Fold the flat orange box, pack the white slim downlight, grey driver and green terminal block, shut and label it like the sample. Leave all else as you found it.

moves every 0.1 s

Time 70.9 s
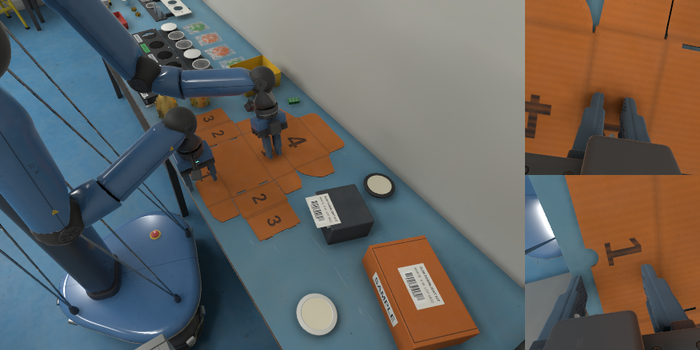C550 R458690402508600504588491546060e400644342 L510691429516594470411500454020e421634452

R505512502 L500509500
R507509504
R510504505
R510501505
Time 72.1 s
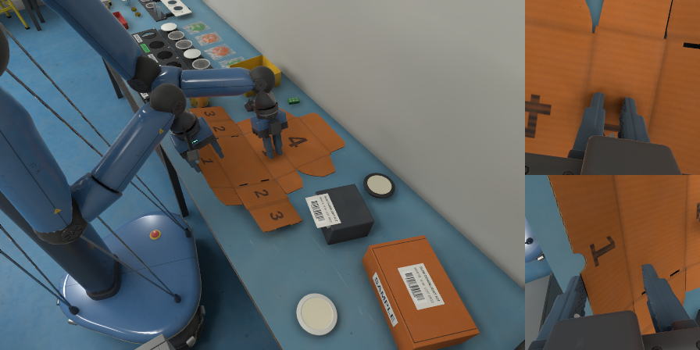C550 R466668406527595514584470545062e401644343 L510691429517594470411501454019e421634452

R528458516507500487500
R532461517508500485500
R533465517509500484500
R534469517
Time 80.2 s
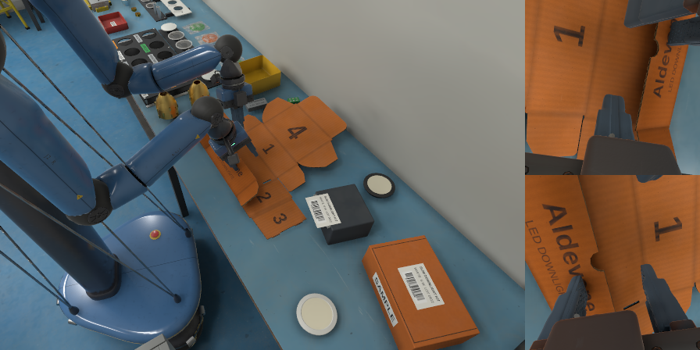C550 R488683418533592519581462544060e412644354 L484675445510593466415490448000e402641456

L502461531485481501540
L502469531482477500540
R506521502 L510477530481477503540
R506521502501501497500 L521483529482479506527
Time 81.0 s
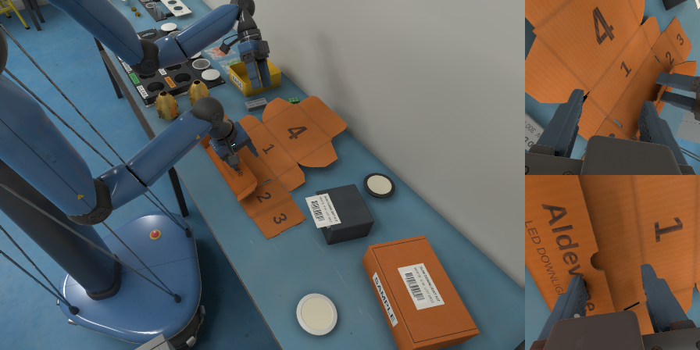C550 R489684418533592519581462544060e412644354 L504657471526573436456450425060e418634472

L552506525491487503500
L552514520491487502500
L548523512492489502500
L542528506495491502500
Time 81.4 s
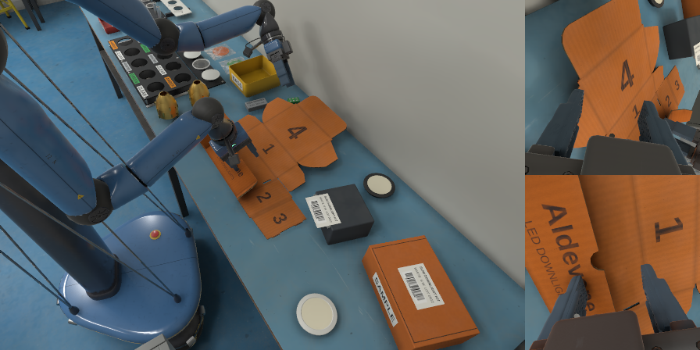C550 R489684418534592519581461544060e412644354 L524663478535565432472438426060e432623481

L526521502498495501500
L510510500
hold
hold
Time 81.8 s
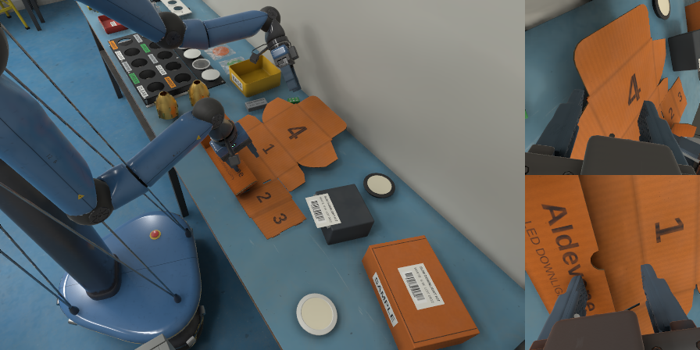C550 R489685418534592519581461544060e412644354 L528666478537564433474438426060e436619482

hold
hold
L504504501
L506504501
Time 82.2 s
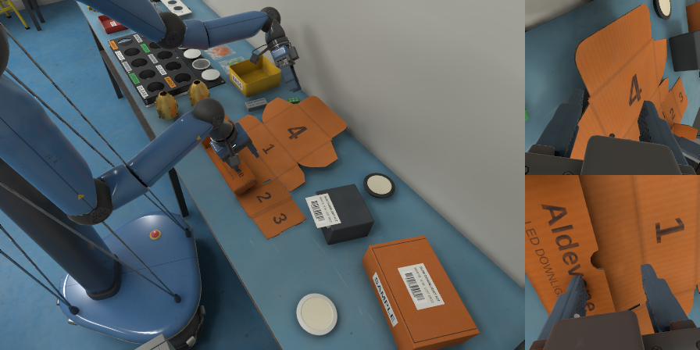C550 R489685418534592519581461544060e412644354 L528667478537564433474438426060e436619482

L506504502
L505504501
hold
hold
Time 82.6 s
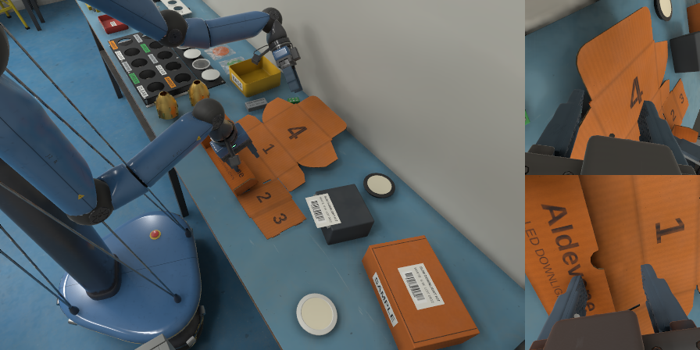C550 R489685418534592519581461544060e412644354 L529667478537564433474438426060e437618482

hold
hold
hold
hold
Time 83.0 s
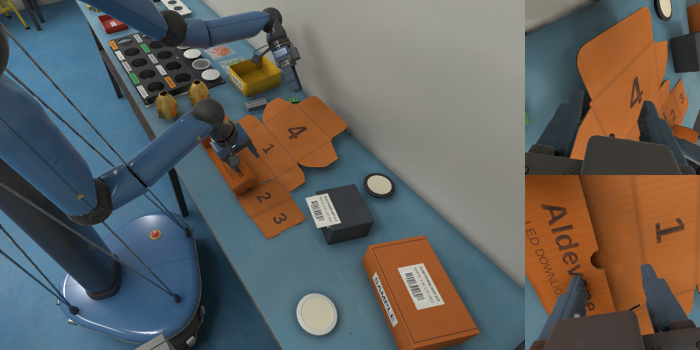C550 R489685418534592519581461544060e412644354 L529667478537564433474438426060e437618482

hold
L506518498500496500500
L510532493500493499500
L513533486500495499500
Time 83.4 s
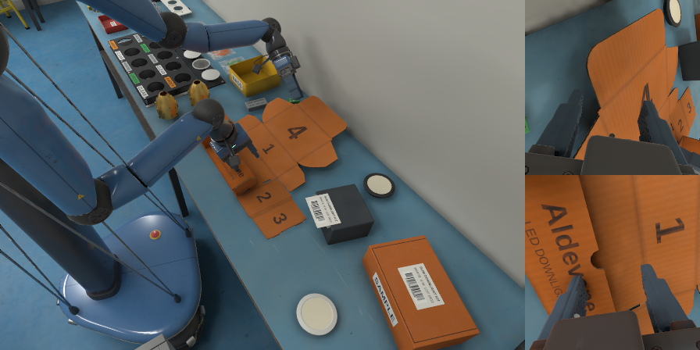C550 R489685418534592519581461544060e412644354 L531675475541564435478438425060e437619481

L514522482
L505496485501503500500
L494471489503506501500
L485461489504507499500
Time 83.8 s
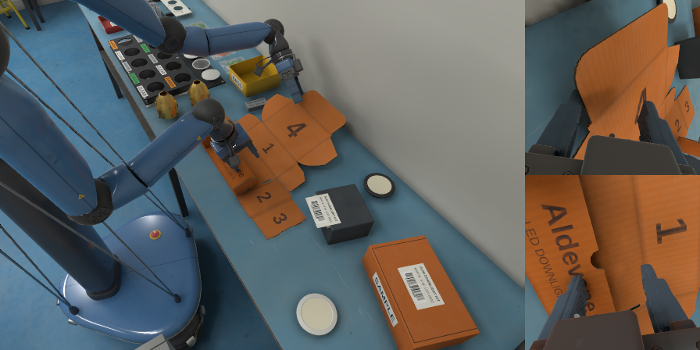C550 R489685418534592519581461544060e412644354 L531670469538566435474441424060e437621478

L479460485505508495500
L473463481506510492500
L470466477506511491500
L466472475506513489500
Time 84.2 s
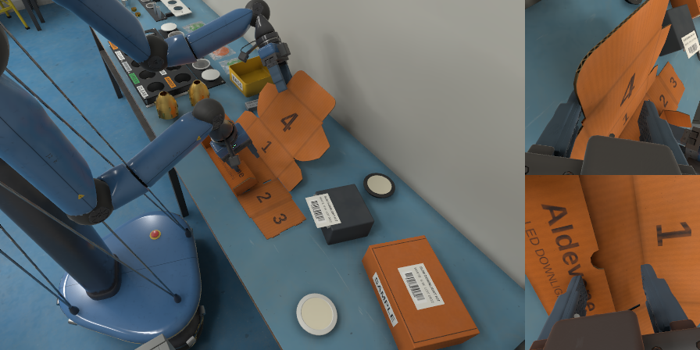C550 R489685418534592519581461543060e412644354 L518653461538567437456453423061e425631471

L462478473507516486479
L459487471509520484500
L457495469511522482460
L459504468511523481460
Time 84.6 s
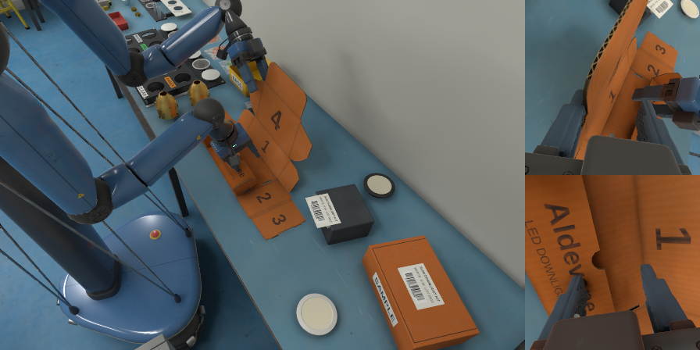C550 R490685418535592518581461543060e412644354 L499646450539567437427482434048e410639464

L466511471510524481460
L479510481507518486460
L493507491503509494500
hold
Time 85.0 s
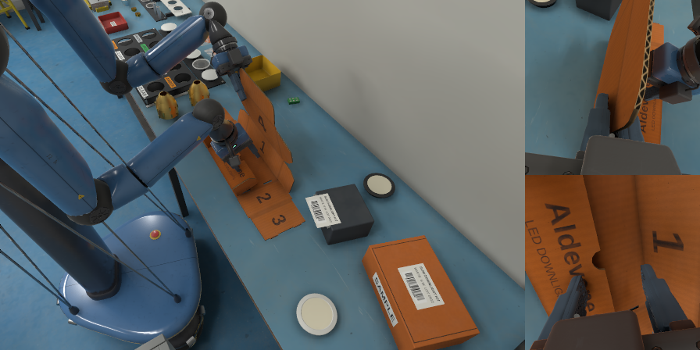C550 R490685418535592519581460543059e412644354 L491648444539566436413503450009e399642460

hold
hold
hold
hold
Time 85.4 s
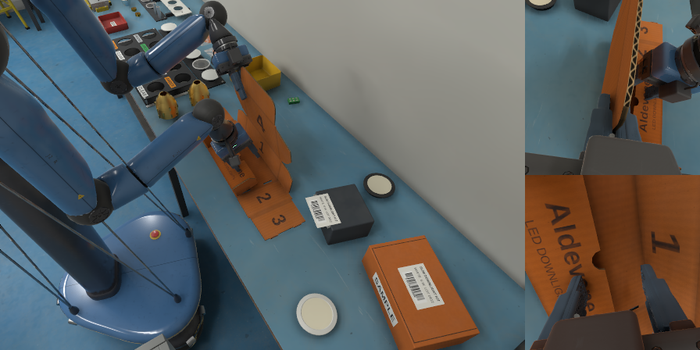C550 R490685418535592519581460543059e412644354 L491647444539566436413504452007e399642460

R502501499 L500509499498500503500
R501489497 L499511498498502503500
R496482491 L498512498
R489478485501500498460
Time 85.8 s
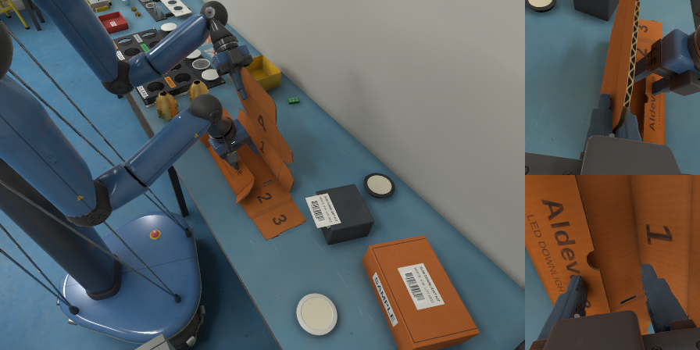C550 R488679416535592519581460543060e411644353 L491648444539566436412506453007e399642460

R482470479501500498460
R478464474500500500460
R471474466500499504500 L496507497
R465489458501499508500 L495504496
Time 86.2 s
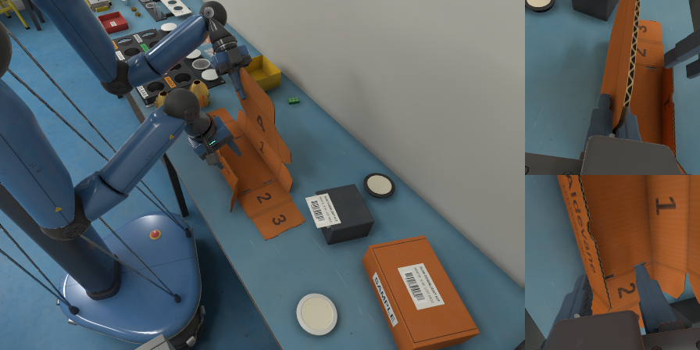C550 R477667403533592521581461543041e402644346 L490647443538566436412505453007e399642460

R466498451502498512460 L494504495
R472505449502497515467 L492504494
R483522459502497514500 L490505493
R493539472501498511500 L491505494
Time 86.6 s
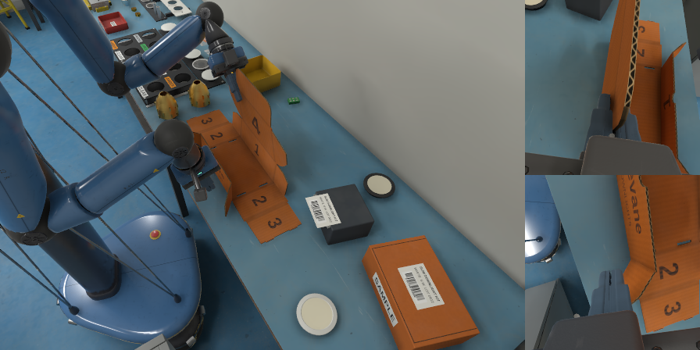C550 R467673384514596525586476545000e389642342 L487647441537566435412504453007e397643459

R498549486500499506500 L494509496
R500548495 L496512497
R500530499
R500511500 L497512498
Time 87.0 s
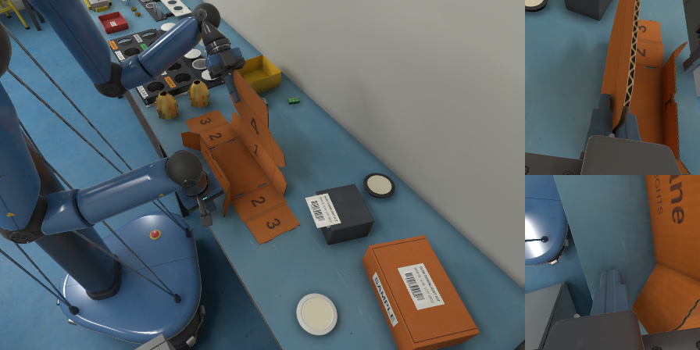C550 R467689381510596525586479546000e385641343 L486647440539566436412506453007e395643458

hold
hold
hold
hold
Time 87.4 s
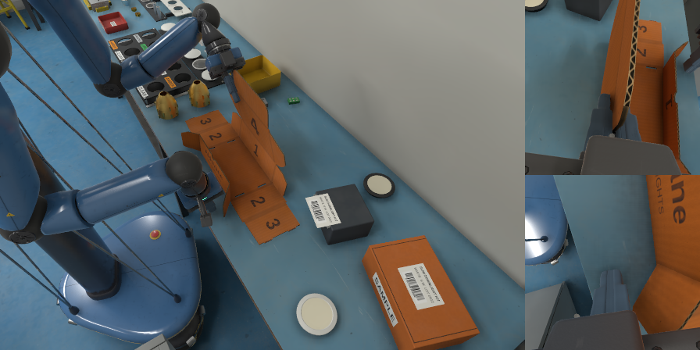C550 R467689381511596525586479546000e385641343 L486648441539566436412506453007e394643458

R501499501500500501500
hold
hold
hold
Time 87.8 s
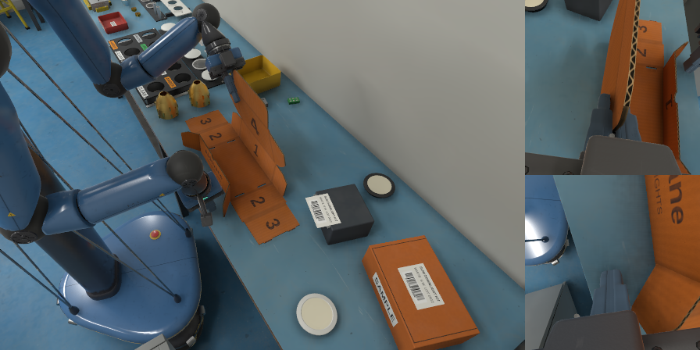C550 R467689381510596525586479546000e385641343 L486648440539566436412506453007e394643458

R515499491503499502500 L499510499494500510500
R529499483507498504500 L501510500492499515500
R537499488507498505500 L501510500
R539501499504498506500 L499511499496500508500
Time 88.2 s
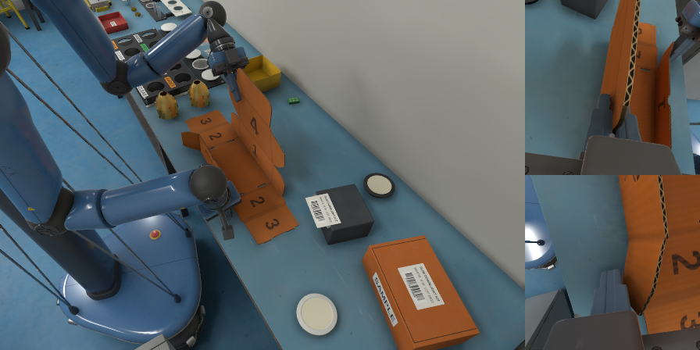C550 R479689377503594534586480546000e395643348 L487647441533566433412496453007e398642460

R537501511501498507500
R531501520499499506500
R521501529496500506500
R511501535493501506500 L498512499
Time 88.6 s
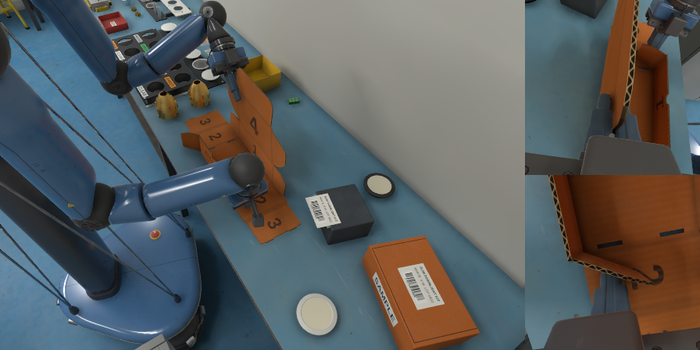C550 R490689386493595530587491548000e415644351 L487647441533566432412495452007e399642460

R499500537491501505500
R487499535490501503500
R476497526493500500500
R471491516
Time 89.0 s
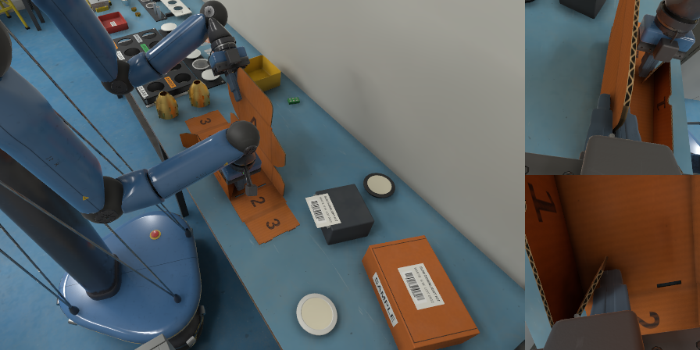C550 R485688398491598519588499548000e418643355 L487647441532566432412494453007e399642460

R481473508502501497500
R498455503505503495500
R513454496509506495500
R524464488512509496500
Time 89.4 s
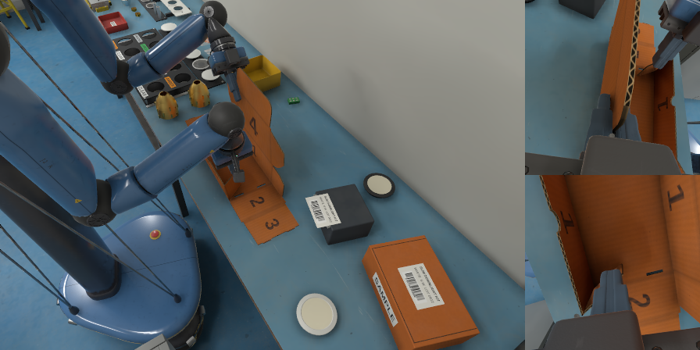C550 R483670399500596528590488541000e415644353 L487647441532566432412495453007e399642460

R532478476513513498500
R538491467512515501500
R543503469511515504500
R547512475509514506500
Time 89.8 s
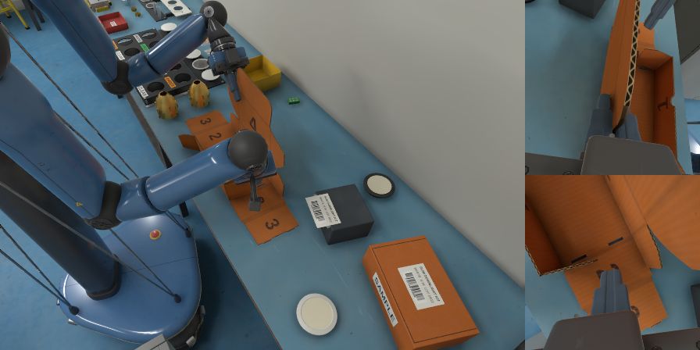C550 R500668386505589545597485518000e421643352 L487647441532566432412495453007e399642460

R548522484508511510500
R548528495507507512500
R546525513502503510500
R539518528499500508500
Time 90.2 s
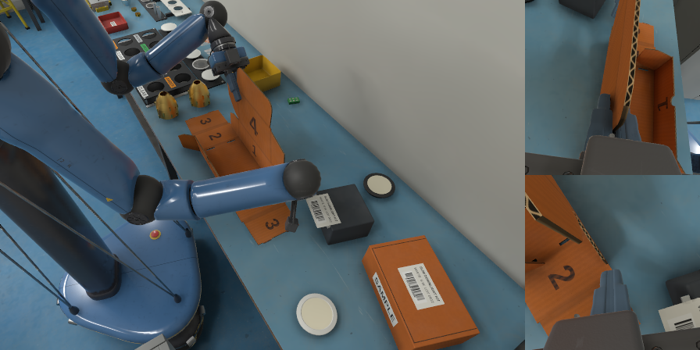C550 R520678387495586551600500509000e441638351 L487647441532566432412494453007e399642460

R517513535506494509500
R496509532513491510500
R492505519510493507500
hold
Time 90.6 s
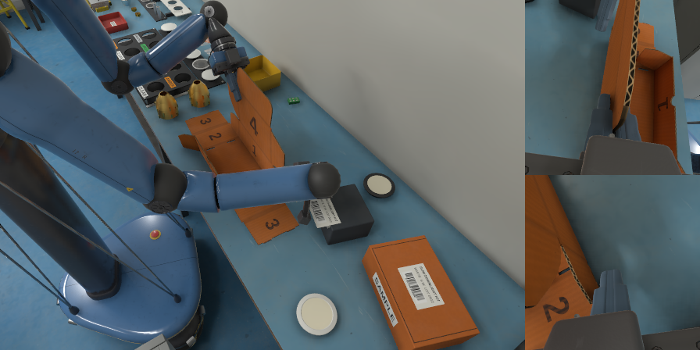C550 R520681397480577561598510519000e452632354 L487647441532566432412494453007e399642460

R500501502
hold
hold
hold
hold
